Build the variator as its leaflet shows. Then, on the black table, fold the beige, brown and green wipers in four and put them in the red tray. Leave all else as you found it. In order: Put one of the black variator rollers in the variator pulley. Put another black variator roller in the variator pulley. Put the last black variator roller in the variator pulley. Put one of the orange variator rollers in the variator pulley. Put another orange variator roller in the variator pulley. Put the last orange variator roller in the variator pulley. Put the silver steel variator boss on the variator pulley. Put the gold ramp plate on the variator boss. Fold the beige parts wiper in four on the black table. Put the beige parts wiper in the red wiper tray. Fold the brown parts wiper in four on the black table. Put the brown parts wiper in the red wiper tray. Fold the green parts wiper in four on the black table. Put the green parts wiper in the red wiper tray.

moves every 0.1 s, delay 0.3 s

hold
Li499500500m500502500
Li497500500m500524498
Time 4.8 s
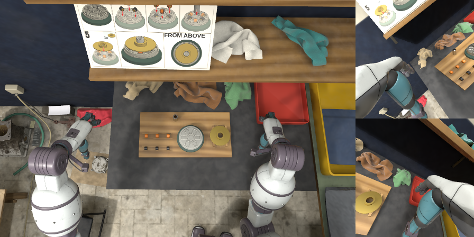C575 R594758304500600500519500598119t521486652i530630654m506630655e590791207 L421743297500600500481500402119t521513652i530370654m506370654e416752179

Li494500500m500554482
Li493500499m502567454
Lm503549448
Lm502522462
hold
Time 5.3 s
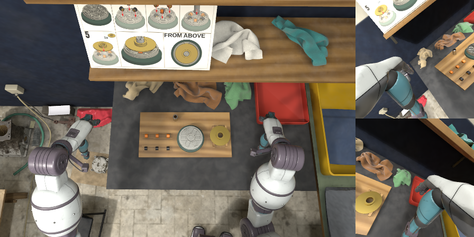C575 R594758304500600500519500598119t521486652i530630654m506630655e590791207 L421743297500600500481500402103t521514652i526371653m505410645e416752179

Lm500502492
Li499501500m500501494
L503499500502500500500t500497501i499504500
L507497501505499499500t500493501i500507500
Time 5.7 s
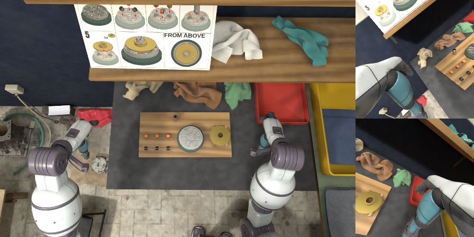C575 R594758304500600500519500598119t521486652i530630654m506630655e590791207 L421743297500600500481500402083t521514652i522375654m508445598e416752179

L514494502509498499500t500490501i500507499
L519491503513497499500t500489501i500507499
L523490502516497499500t500490500i500507499
L523489502516497498500t500489500
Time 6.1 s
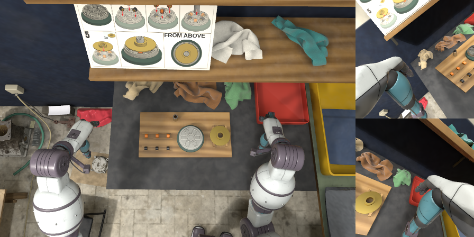C575 R593758304500600500519500598119t521486652i530630654m506630655e590791207 L423742297501600505482505402074t522509653i521383656m508446593e417753178

L524489503516498498500t500489500i500505500
L523490504516497498500t499500500i500502500
L524491504517497498500t500495500i500510500m500500498
L524491503517497498500t500499500i500502500m501500500
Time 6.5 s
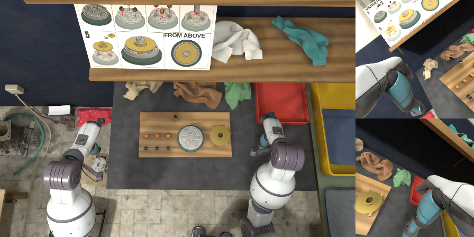C575 R594758304500600500519500598119t521486652i530630654m506630655e590791207 L432738299502597525486525404056t522495653i522391654m508446593e424763175

L524491503517497498500t500497500i500501500
L524491503516497498500t500498500m500500501
L524491504516497498500
L524491504516498499500
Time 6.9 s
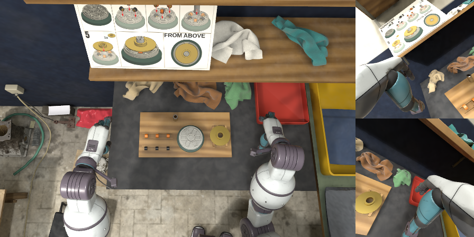C575 R594758304500600500519500598119t521486652i530630654m506630655e590791207 L441733302502589546491546412049t521491653i522397655m509446592e435775173

L524492504517498499500e543529499
L524492504517497498500
L521493504514497498500
L517494503511498499500
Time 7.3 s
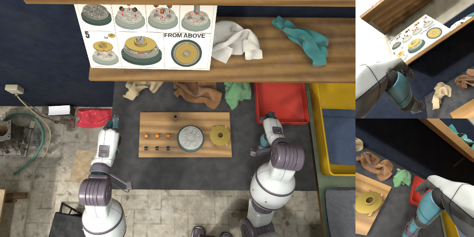C575 R594758304500600500519500598119t521486652i530630654m506630655e590791207 L451729304502576565495565424048t521490653i522395655m508446593e448786172

L510497502507499499500
hold
L501500500501500500500
hold
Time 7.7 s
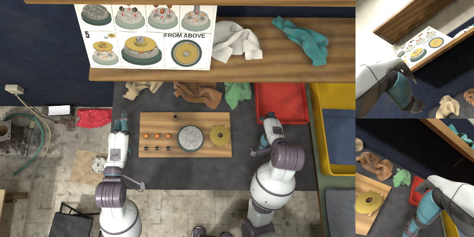C575 R594758304500600500519500598119t521486652i530630654m506630655e590791207 L459725306501563578499578437048t521490653i522395655m508446593e464795172

hold
L503507499497500500500t500498500i500502500
L506515498492500500500t500495500i500506500
L510524496487500500500t500492500i500509500
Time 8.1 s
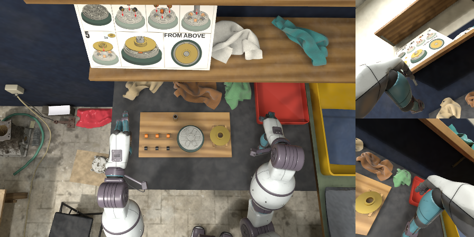C575 R593758304500600500519500598119t521486652i530630654m506630655e590791207 L459725306501562579499579438048t521490653i522395655m508446593e466797172

L513530495484500500500t500490500i500511500e494497500
L515534494482499500500t500489500i501511500e494497501
L516534494481500500500t500490500i500505500e491495503
L516534494481500500500t500497500i500505500
